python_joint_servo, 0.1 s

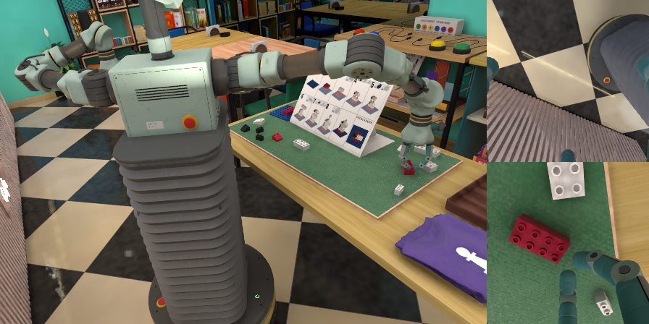R joints 64 124 -113 76 -76 62 -67, -39 -751 57, 0 0 -100, -98 19 0, 62, tips 0 -89 144, 12 7 147, -12 7 147. L joints 91 64 -66 131 -125 138 -72, 343 294 252, 0 0 -100, 0 -100 0, 142, tips 0 82 147, 71 -41 147, -71 -41 147. Torso joints 317. Base. Camera -985 -262 702, 85 5 -52, 0 -100 -10
right.servo_j([1.115, 2.160, -1.969, 1.325, -1.333, 1.081, -1.175])
right.gripper.move(0.062)
right.move_thumb(0.000, -0.089, 0.144)
right.move_index(0.012, 0.007, 0.147)
right.move_middle(-0.012, 0.007, 0.147)
left.servo_j([1.585, 1.111, -1.158, 2.291, -2.188, 2.404, -1.256])
left.gripper.move(0.142)
left.move_thumb(0.000, 0.082, 0.147)
left.move_index(0.071, -0.041, 0.147)
left.move_middle(-0.071, -0.041, 0.147)
torso.move(0.317)
base.move(0.000, 0.000, 0.000)

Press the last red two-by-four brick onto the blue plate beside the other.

right.servo_j([1.173, 2.134, -2.046, 1.307, -1.325, 1.028, -1.169])
right.move_thumb(0.000, -0.090, 0.144)
